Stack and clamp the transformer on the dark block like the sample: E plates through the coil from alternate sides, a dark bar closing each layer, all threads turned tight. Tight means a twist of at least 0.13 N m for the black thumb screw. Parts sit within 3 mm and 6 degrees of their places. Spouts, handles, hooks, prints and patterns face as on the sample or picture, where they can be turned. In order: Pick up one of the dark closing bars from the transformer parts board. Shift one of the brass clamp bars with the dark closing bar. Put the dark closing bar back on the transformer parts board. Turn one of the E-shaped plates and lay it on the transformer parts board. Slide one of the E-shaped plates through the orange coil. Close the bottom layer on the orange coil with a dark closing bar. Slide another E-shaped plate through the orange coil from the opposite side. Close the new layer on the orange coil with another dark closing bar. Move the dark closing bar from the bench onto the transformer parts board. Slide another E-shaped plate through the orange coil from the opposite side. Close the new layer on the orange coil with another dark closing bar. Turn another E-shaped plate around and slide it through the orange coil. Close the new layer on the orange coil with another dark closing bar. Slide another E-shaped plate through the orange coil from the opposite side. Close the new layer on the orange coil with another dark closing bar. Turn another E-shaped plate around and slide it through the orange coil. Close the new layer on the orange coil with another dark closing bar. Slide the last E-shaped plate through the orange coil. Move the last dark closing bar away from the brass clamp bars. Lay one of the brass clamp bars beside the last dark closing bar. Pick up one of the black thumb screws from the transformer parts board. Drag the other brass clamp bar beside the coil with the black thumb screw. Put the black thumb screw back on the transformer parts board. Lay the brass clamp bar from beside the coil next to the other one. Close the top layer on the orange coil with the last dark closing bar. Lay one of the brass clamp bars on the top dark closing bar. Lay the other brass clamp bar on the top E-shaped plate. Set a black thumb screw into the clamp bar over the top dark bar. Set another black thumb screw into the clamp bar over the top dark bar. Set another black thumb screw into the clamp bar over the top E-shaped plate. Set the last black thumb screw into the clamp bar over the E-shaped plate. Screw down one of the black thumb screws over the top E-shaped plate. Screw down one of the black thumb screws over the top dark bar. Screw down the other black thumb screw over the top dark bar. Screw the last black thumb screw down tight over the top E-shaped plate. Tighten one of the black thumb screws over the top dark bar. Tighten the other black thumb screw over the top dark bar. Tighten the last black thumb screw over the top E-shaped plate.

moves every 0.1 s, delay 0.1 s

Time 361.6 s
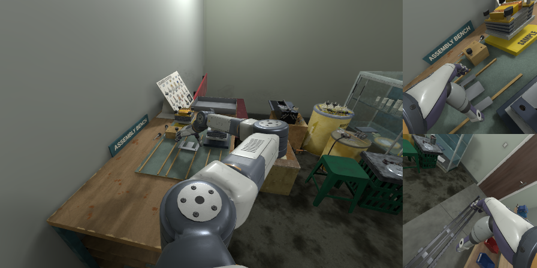C531 R642569246500600500599500512096t515488623i521606624m504606625r487607622l472604602e595547166 L484627441501598517590506457096t515518620i521388621m504388622r488387618l472390598e549564353 E583531

hold
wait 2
L501504500
L501508499
L500510500
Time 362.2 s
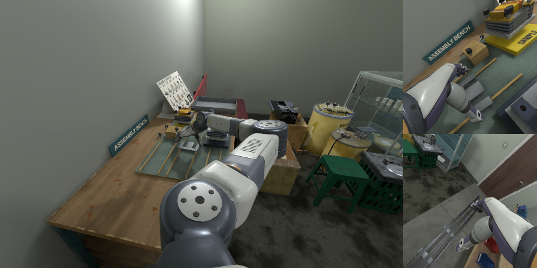C531 R642569246500600500599500512096t515488623i521606624m504606625r487607622l472604602e595547166 L484628441502598517590506457096t515518620i521388621m504388622r488387618l472390598e549565353 E583531

L499509500
L498506501
L497503501
L497501501
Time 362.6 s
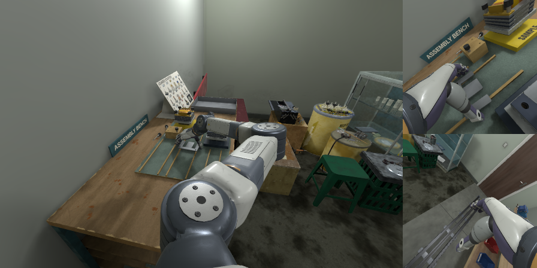C531 R642569246500600500599500512096t515488623i521606624m504606625r487607622l472604602e595547166 L484631441502599517590506457096t515518620i521388621m504388622r488387618l472390598e548567353 E583531

hold
hold
Lm500504502r500505502
Lm500507501r499507502
Lm500507501r499507502
